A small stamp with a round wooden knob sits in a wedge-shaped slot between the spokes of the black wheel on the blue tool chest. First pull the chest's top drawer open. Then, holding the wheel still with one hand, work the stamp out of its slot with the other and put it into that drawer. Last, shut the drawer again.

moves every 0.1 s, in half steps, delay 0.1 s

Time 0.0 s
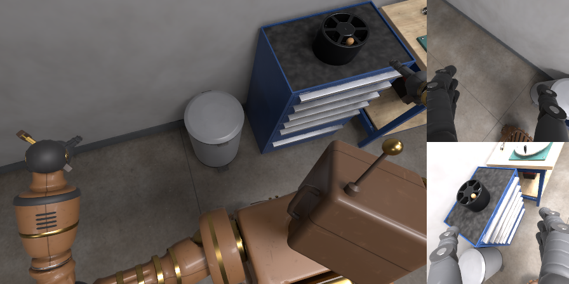C569 R650662360531566568570532436126t500425645i523574647m500574647r477574647e695667284 L377668302450582527560510579126t500576645i523426647m500426647r477426647e415656208

hold
R500494500e500494500 L500494500
R500482500e500482500 L500482500e500482500
R500466498e500462496 L500466498e500466500
R500452498e498432472 L500452498e506448498
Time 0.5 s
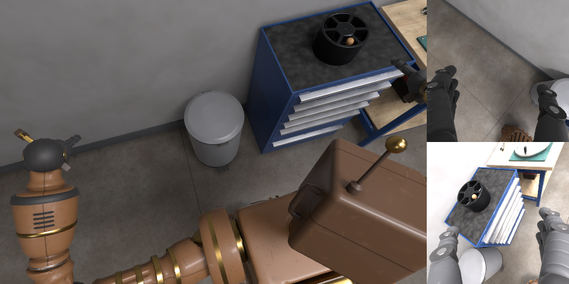C569 R650658360531566568570532436126t500425645i523574647m500574647r477574647e695663283 L377664302450582527560511579126t500576645i523426647m500426647r477426647e415652208

R500446500e494414458 L500448500e510438498
R500450498e494426470 L500450498e508444498
R498456498e498452492 L500456498e502456500
R498460502e502464504 L500460502e498464500
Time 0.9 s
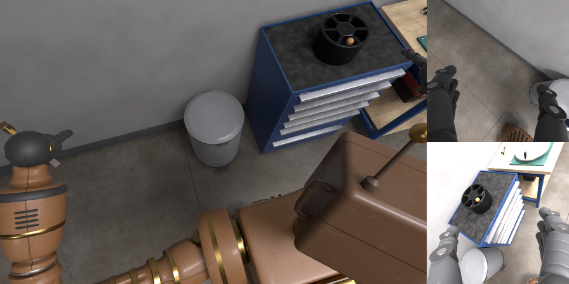C569 R650647360531566568570532436126t500425645i523574647m500574647r477574647e694647277 L376653301450582527560510579126t500576645i523426647m500426647r477426647e416639208

R500464502e504480520 L500464504e494470502
R500476502e506518554 L502476502e488490504
R500490500e504524544 L502490500
L500498500
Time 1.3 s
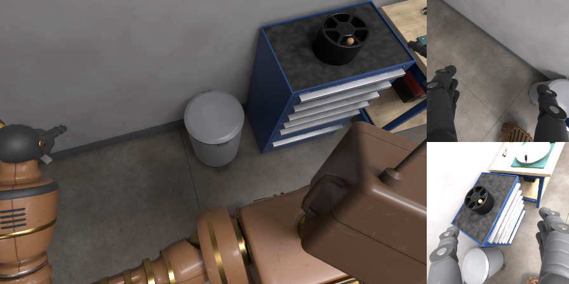C569 R650642360531566568570532437126t500425645i523574647m500574647r477574647e695648284 L377648302450582527560510579126t500576645i523426647m500426647r477426647e414636209

hold
hold
hold
hold
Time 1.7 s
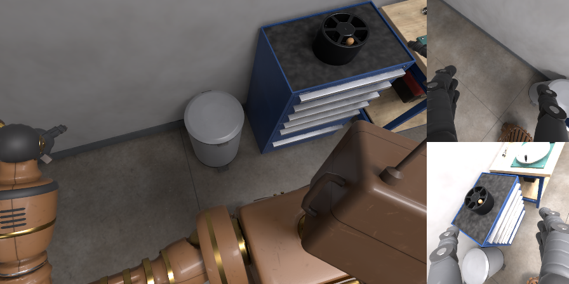C569 R650642360531566568570532436126t500425645i523574647m500574647r477574647e695647284 L376648302450582527560510579126t500576645i523426647m500426647r477426647e415636209

R498502504500498500500
R492506508498496502500
R486512512496492502500
R478518516496488502500
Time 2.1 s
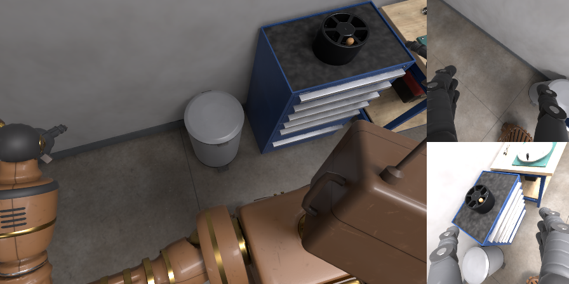C569 R648643362528568568572532438126t500425645i523574647m500574647r477574647e695647285 L377648302450582527560510579126t500576645i523426647m500426647r477426647e415636209

R470524524494484504500
R464530530492480506500
R456536530492476508500
R448542532492472510500
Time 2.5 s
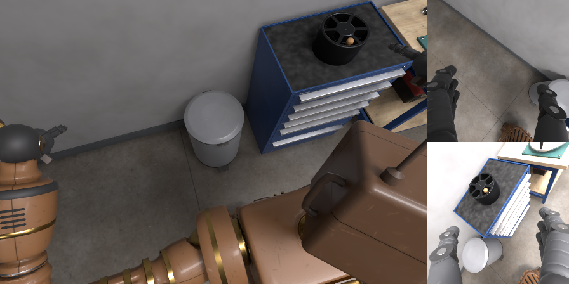C569 R640650367516572567579532448126t500425645i523574647m500574647r477574647e695649288 L376648302450582527560510579126t500576645i523426647m500426647r477426647e415636208

R444548534490470512500e496526532
R438554534488468514500e496518524
R430556531490466518500e496522528
R424558529490466522500e496532530
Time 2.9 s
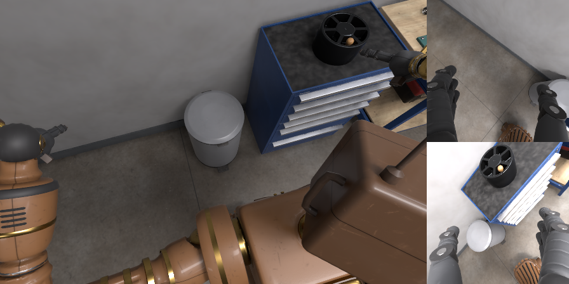C569 R626662375492578562586537465126t500425645i523574647m500574647r477574647e694654295 L377648302450582527560510579126t500576645i523426647m500426647r477426647e415636208

R422562527490466524500e494536530
R422562523490468526500e494542526
R420564519492468530500e494542526
R420562517492470534500e494548520
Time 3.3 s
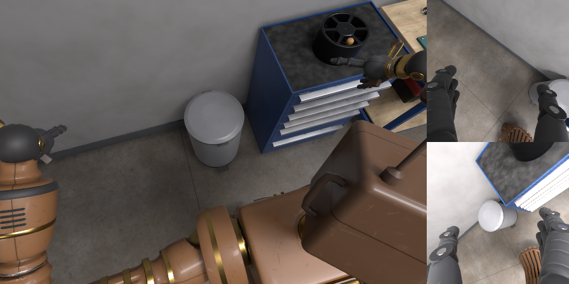C569 R609676379463578551584552482126t500425645i523574647m500574647r477574647e693662300 L377648302450582527560510579126t500576645i523426647m500426647r477426647e415636208

R424560515494474536500e494552518
R428556511496478538500e494552514
R432554511498482540500e494556506
R440552510500488542500e492558500
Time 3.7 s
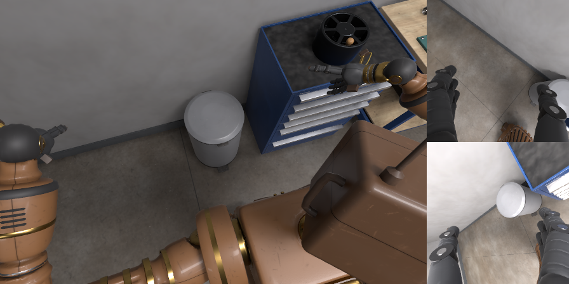C569 R592689382435565540568573493126t500425645i523574647m500574647r477574647e691674303 L376648302450582527560510579126t500576645i523426647m500426647r477426647e415636209

R448550510500492542500e494560494 Le500498500
R458548512502498542500
R468546514506504542500
R478548512506510540500
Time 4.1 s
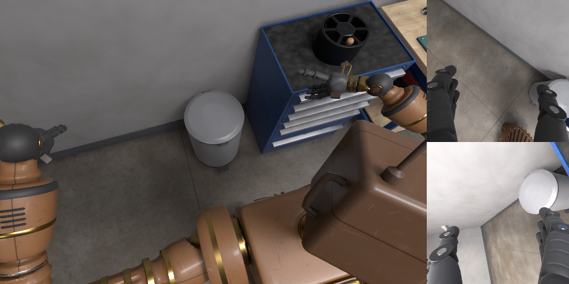C569 R582699385417540539542591497126t500425645i523574647m500574647r477574647e690688301 L377648302450582527560510579126t500576645i523426647m500426647r477426647e415636209

R490548514506516536500
R502548514508520532500
R514550512508526528500
R526552510506530526500
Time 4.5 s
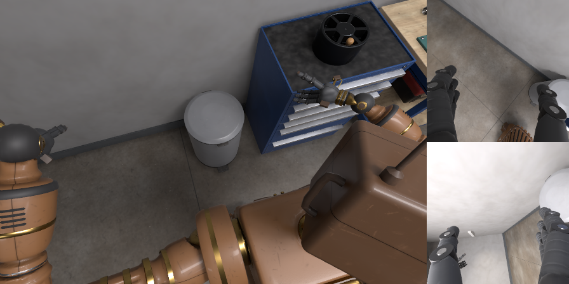C569 R582709388417517553518598498126t500425645i523574647m500574647r477574647e688701293 L377648302450582527560510579126t500576645i523426647m500426647r477426647e415636208

R534554508504532522500
R542558506504534516500
R548560500502534512500
R554560496500534510500
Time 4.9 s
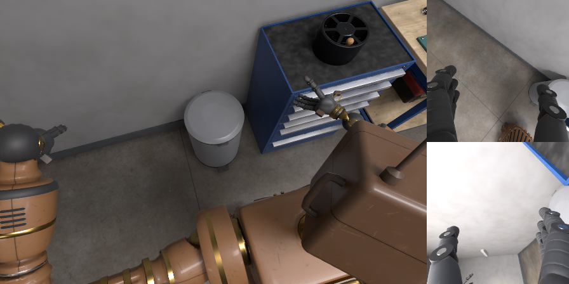C569 R591721390431504573504600498126t500425645i523574647m500574647r477574647e686710281 L376648302450582527560510579126t500576645i523426647m500426647r477426647e415636208

R556558492500534506500
R556558488500534502500
R554554484498532500500
R552550482496528500500
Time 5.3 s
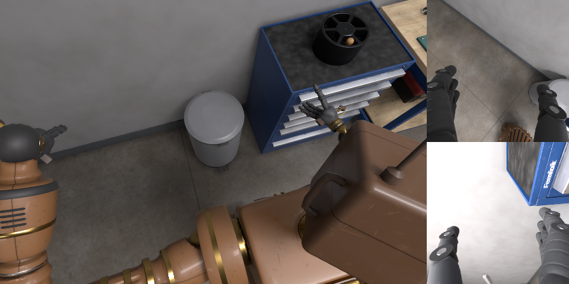C569 R604734388452503587501600497126t500425645i523574647m500574647r477574647e684715271 L377648302450582527560510579126t500576645i523426647m500426647r477426647e415636208

R548546482496526500500
R544540482498524498500
R538532482498520498500
R530526484496516498500
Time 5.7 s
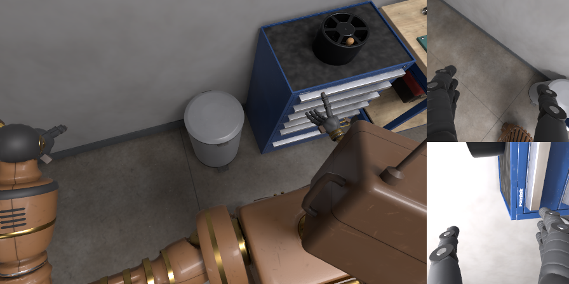C569 R614743384467505594501600495126t500425645i523574647m500574647r477574647e682716263 L377648302450582527560510579126t500576645i523426647m500426647r477426647e415636208

R522520488498512498500
R514514492498508498500
R506506496
R502500498
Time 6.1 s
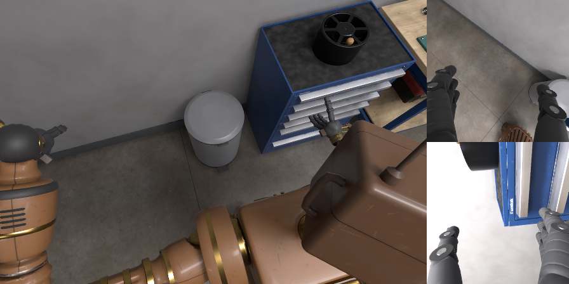C569 R617746382473507596502600493126t500425645i523574647m500574647r477574647e682717260 L377648302450582527560510579126t500576645i523426647m500426647r477426647e415636208

hold
hold
R518514506t500503500i500497500m500497500r500497500
R540532512502500500500t500511500i500488500m500488500r500488500
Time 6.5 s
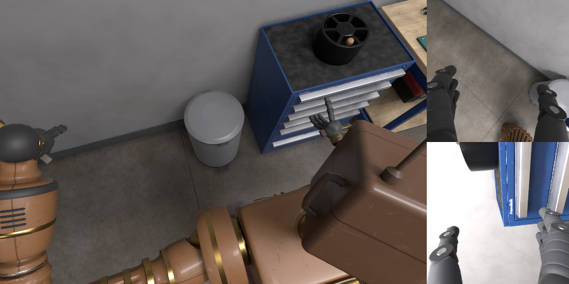C569 R619747382473507596502600493126t500425645i523573647m500573647r477573647e682716261 L376648302450582527560510579126t500576645i523426647m500426647r477426647e415636209

R558548516t500512500
R568556519t500510499i500489499m500489499r500489499
R572558519t500507499i500490499m500490499r500490499
R568554517t500506500i500489500m500489500r500489500
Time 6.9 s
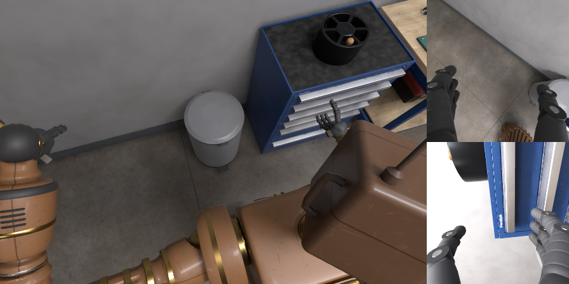C569 R633759386473506596502600494103t500438645i523558647m500558647r477558647e683716262 L377648302450582527560510579126t500576645i523426647m500426647r477426647e415636209

R554544514t500506500i500488500m500488500r500488500
R538532510t500507500i500487500m500487500r500487500
R520516506t500508500i500488500m500488500r500488500
Rt500509499i500495500m500495500r500495500
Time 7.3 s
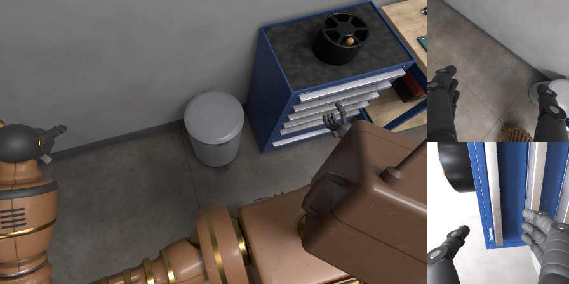C569 R641766389473506596502600494081t500445645i523544646m500544646r477544646e681718263 L377648302450582527560510579126t500576645i523426647m500426647r477426647e415636208

Rt500510499i500495500m500495500r500495500
Rt500510500i500496500m500496500r500496500
Rt500511500
Rt500503500i500497500m500497500r500497500
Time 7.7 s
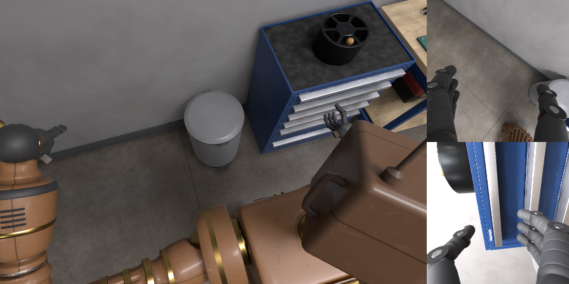C569 R641766389473506596502600494066t500455645i523539647m500539647r477539647e681718263 L377648302450582527560510579126t500576645i523426647m500426647r477426647e415636208

Rt500512499i500492499m500492499r500492499
Rt500504500i500499500m500499500r500499500
R496498512t500511500i500495500m500495500r500495500
R492498532t500505500i500496500m500496500r500496500
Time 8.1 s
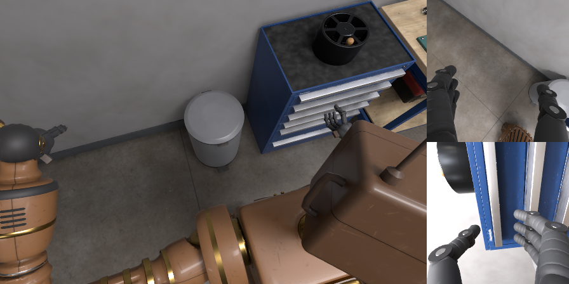C569 R641766390473506596502600494055t500463645i523535646m500535646r477535646e681719263 L377648302450582527560510579126t500576645i523426647m500426647r477426647e415636208

R488498546t500505500i500495500m500495500r500495500
R486500552t500502500i500499500m500499500r500499500
R484498554t500509499i500497500m500497500r500497500
R486498552t500503500i500498500m500498500r500498500
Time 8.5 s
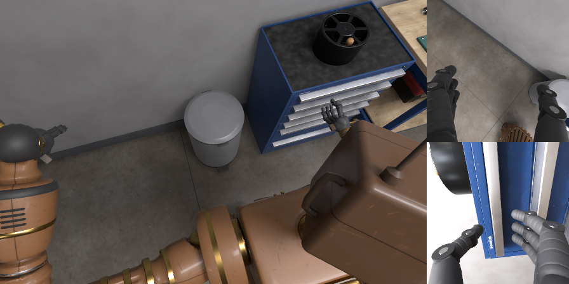C569 R638766401473506596502600494045t500468645i523531646m500531646r477531646e674727269 L377648302450582527560510579126t500576645i523426647m500426647r477426647e415636208

R488498546t500508499i500495500m500495500r500495500
R490498540t500501500i500499500m500499500r500499500
R490500532t500498500
R492500528
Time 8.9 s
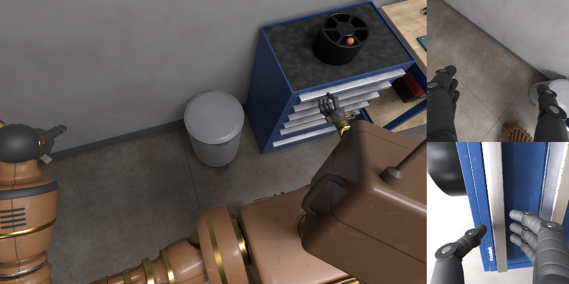C569 R636765410473506596502600494038t500472644i523528646m500528646r477528646e668733274 L377648302450582527560510579126t500576645i523426647m500426647r477426647e415636209

R492498526
R494498528
R496498520
R498498508
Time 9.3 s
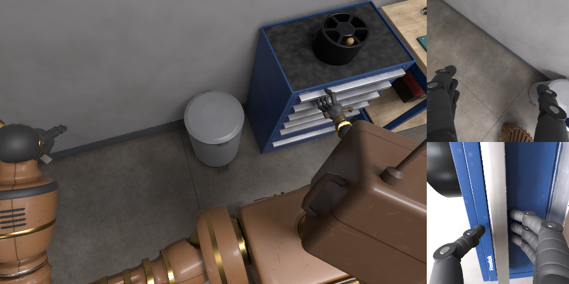C569 R634765415473506596502600494041t500470644i523528646m500528646r477528646e664735278 L376648302450582527560510579126t500576645i523426647m500426647r477426647e415636208

hold
hold
Rt500508500i500491500m500491500r500491500
Rt500511500i500489500m500489500r500489500
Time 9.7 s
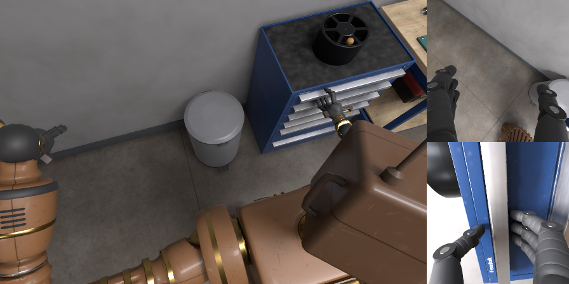C569 R634765415473506596502600494039t500470644i523527646m500527646r477527646e664735279 L377648302450582527560510579126t500576645i523426647m500426647r477426647e415636208

R500500500t500511500i500489500m500489500r500489500
Rt500511500i500488500m500488500r500488500
Rt500503500i500500501m500500501r500500501
Rt500506498i500497499m500497499r500497499
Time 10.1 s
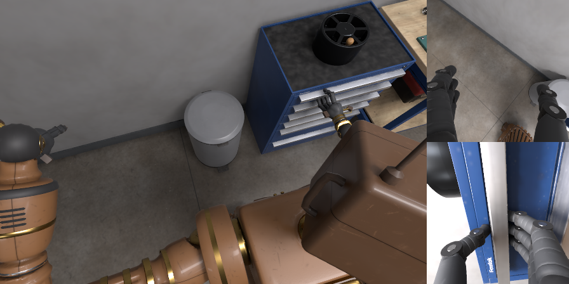C569 R634765415473506596502600494015t500482645i523515647m500515647r477515647e664735279 L377648302450582527560510579126t500576645i523426647m500426647r477426647e415636208

Rt500513494i500494497m500494497r500494497
Rt500521490i500488495m500488495r500488495
hold
Rt500518492i500493498m500493498r500493498
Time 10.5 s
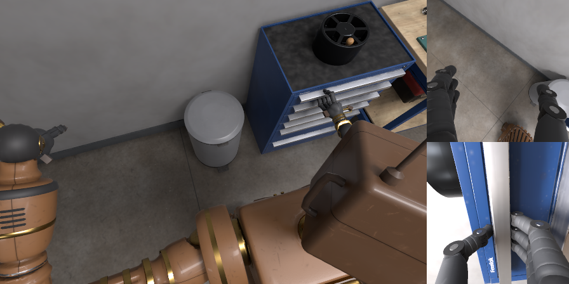C569 R634764416473506596502600494004t500487642i523509644m500509644r477509644e664735279 L376648302450582527560510579126t500576645i523426647m500426647r477426647e415636209

hold
hold
R506506484i500494498m500494498r500494498
R510506466
R516506444t500517492i500493498
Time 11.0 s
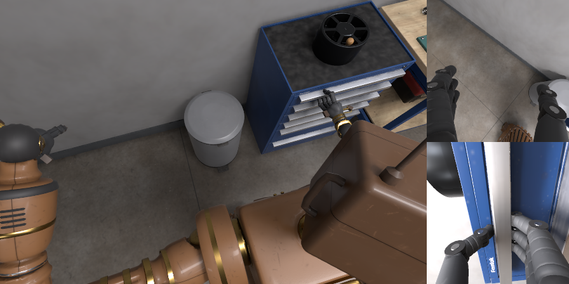C569 R634764415473505596502600495003t500488643i523509644m500509644r477509644e666734277 L376648302450582527560511579126t500576645i523426647m500426647r477426647e415636209

R523506418
R529506398
R531506396
R529508402 L502498500
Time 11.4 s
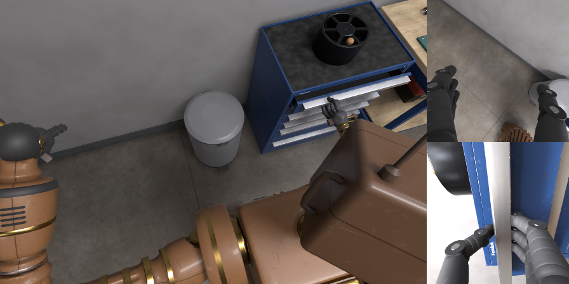C569 R639764398474505596502600495003t500488643i523509645m500509644r477509644e677723266 L377648302450582527560510579126t500576645i523426647m500426647r477426647e414636209

R525508408
R527508406
R527508402
R525506408
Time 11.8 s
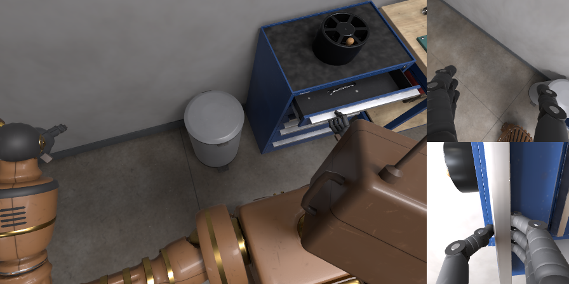C569 R644764379473505596502600495003t500488643i523508645m500508644r477508644e688707260 L376648303450582527560511579126t500576645i523426647m500426647r477426647e415636209

R521506424 L502498496
R514506450 L500500502
L500500504
R502506494
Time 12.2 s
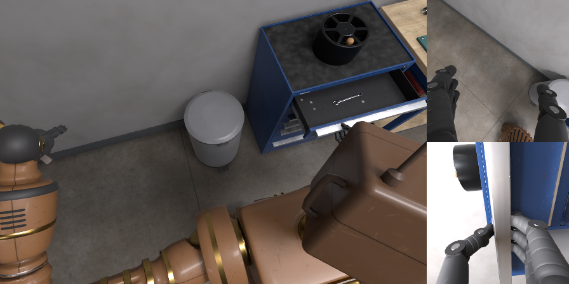C569 R648764366473505596502600495003t500488643i523508645m500508644r477508644e692698260 L377648302450582527560510579126t500576645i523426647m500426647r477426647e415636209

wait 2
Rt500508496i500497499m500497499r500497499
Rt500499500i500500501m500500501r500500501
Rt500498500i500502500m500502500r500502500
Rt500498500i500503500m500503500r500503500
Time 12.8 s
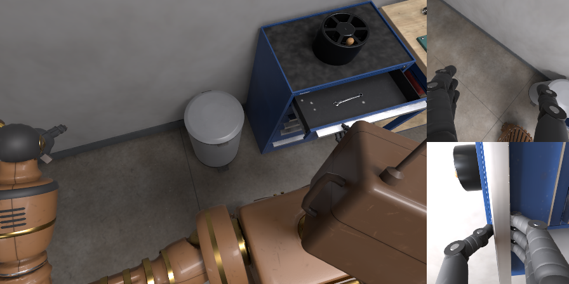C569 R648765366473505596502600495006t500485643i523509645m500509645r477509645e692698260 L377648302450582527560510579126t500576645i523426647m500426647r477426647e415636209

Rt500498500i500504500m500504500r500504500
Rt500492501i500513501m500512501r500512501
Rt500480500i500520501m500520501r500520501 L500500500
Rt500477500i500519501m500519501r500519501
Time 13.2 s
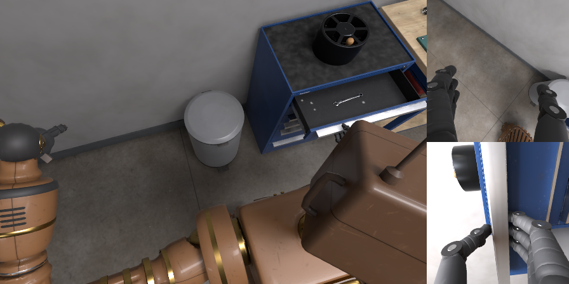C569 R648765366473507596502600494025t500477644i523520646m500520646r477520646e692698260 L376648302450582527560511579126t500576645i523426647m500426647r477426647e415636208

Rt500487501m500513501r500513501 L500498496
Rt500496501
hold
hold
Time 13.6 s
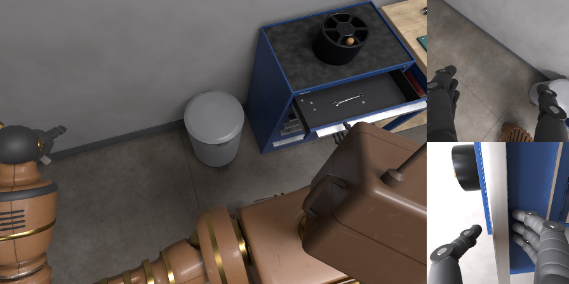C569 R648765366473506596502600494050t500465645i523532646m500532646r477532646e692698260 L376648301450582527560510579126t500576645i523426647m500426647r477426647e415636208

R502504498t500501500m500501500r500501500
R504506490i500501500
R508506478
R508502466 L500500496
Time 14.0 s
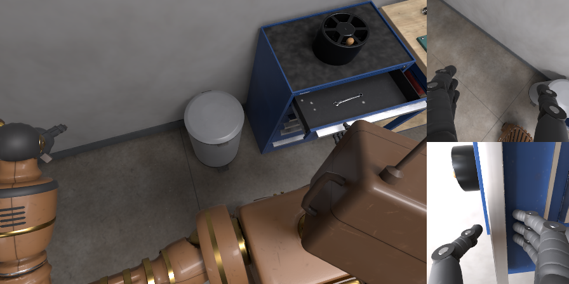C569 R649766363474506596502600494050t500465645i523533646m500533646r477533646e692698259 L377648302450582527560511579126t500576645i523426647m500426647r477426647e415635208

R508500462
R508500466
R506500478
hold
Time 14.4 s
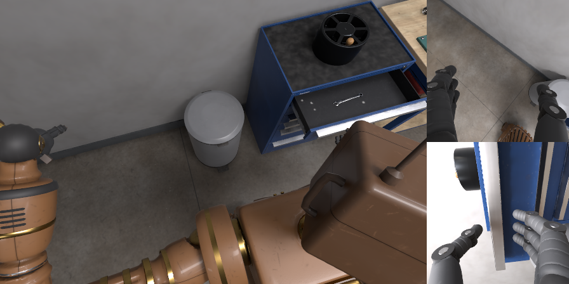C569 R650766357473507596502600494050t500465645i523533646m500533646r477533646e693693258 L376648302450582527560510579126t500576645i523426647m500426647r477426647e415636209

R502500498
hold
hold
Rt500497501i500505501m500503501r500505501
Rt500487503i500523502m500513503r500523502
